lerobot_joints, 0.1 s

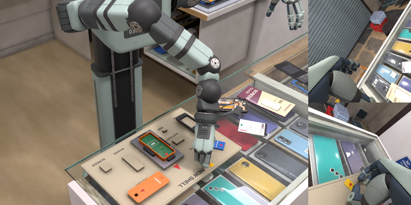R joints 112 -17 31 68 57 -12 42, 601 -55 19, 5 6 -100, 70 -72 -1, 4, tips 14 27 89, 15 51 89, 6 36 61, -8 34 55. L joints 162 51 54 110 76 -17 -36, 462 281 317, 0 0 -100, -100 0 0, 81, tips 13 10 103, 18 -89 104, 3 -89 105, -11 -90 102. Torso joints 757. Base. Camera 1192 -572 818, -69 40 -61, 50 87 0
{"right_j1.pos": 112.2, "right_j2.pos": -17.5, "right_j3.pos": 31.5, "right_j4.pos": 68.3, "right_j5.pos": 57.0, "right_j6.pos": -11.7, "right_j7.pos": 42.5, "right_grip.pos": 5, "right_thumb_x.pos": 14.3, "right_thumb_y.pos": 26.6, "right_thumb_z.pos": 88.5, "right_index_x.pos": 15.3, "right_index_y.pos": 50.8, "right_index_z.pos": 89.3, "right_middle_x.pos": 5.5, "right_middle_y.pos": 36.4, "right_middle_z.pos": 61.5, "right_ring_x.pos": -8.4, "right_ring_y.pos": 33.6, "right_ring_z.pos": 54.5, "left_j1.pos": 161.6, "left_j2.pos": 51.1, "left_j3.pos": 54.1, "left_j4.pos": 109.6, "left_j5.pos": 75.6, "left_j6.pos": -17.0, "left_j7.pos": -36.0, "left_grip.pos": 100, "left_thumb_x.pos": 12.6, "left_thumb_y.pos": 10.3, "left_thumb_z.pos": 103.3, "left_index_x.pos": 17.7, "left_index_y.pos": -89.0, "left_index_z.pos": 104.3, "left_middle_x.pos": 3.4, "left_middle_y.pos": -89.5, "left_middle_z.pos": 105.3, "left_ring_x.pos": -10.6, "left_ring_y.pos": -90.1, "left_ring_z.pos": 102.1, "t1.pos": 757.4, "forward.pos": 0.0, "left.pos": 0.0, "turn_left.pos": 0.0}

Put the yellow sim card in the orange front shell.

{"right_j1.pos": 111.9, "right_j2.pos": -17.7, "right_j3.pos": 31.3, "right_j4.pos": 68.4, "right_j5.pos": 56.8, "right_j6.pos": -11.1, "right_j7.pos": 42.7, "right_grip.pos": 14, "right_thumb_x.pos": 14.0, "right_thumb_y.pos": 22.7, "right_thumb_z.pos": 90.3, "right_index_x.pos": 14.1, "right_index_y.pos": 55.6, "right_index_z.pos": 91.4, "right_middle_x.pos": 5.5, "right_middle_y.pos": 36.4, "right_middle_z.pos": 62.6, "right_ring_x.pos": -8.3, "right_ring_y.pos": 33.6, "right_ring_z.pos": 55.5, "left_j1.pos": 161.6, "left_j2.pos": 51.2, "left_j3.pos": 54.1, "left_j4.pos": 109.6, "left_j5.pos": 75.6, "left_j6.pos": -17.0, "left_j7.pos": -36.1, "left_grip.pos": 100, "left_thumb_x.pos": 12.6, "left_thumb_y.pos": 10.3, "left_thumb_z.pos": 103.3, "left_index_x.pos": 17.7, "left_index_y.pos": -89.0, "left_index_z.pos": 104.3, "left_middle_x.pos": 3.4, "left_middle_y.pos": -89.5, "left_middle_z.pos": 105.3, "left_ring_x.pos": -10.6, "left_ring_y.pos": -90.1, "left_ring_z.pos": 102.1, "t1.pos": 757.4, "forward.pos": 0.0, "left.pos": 0.0, "turn_left.pos": 0.0}
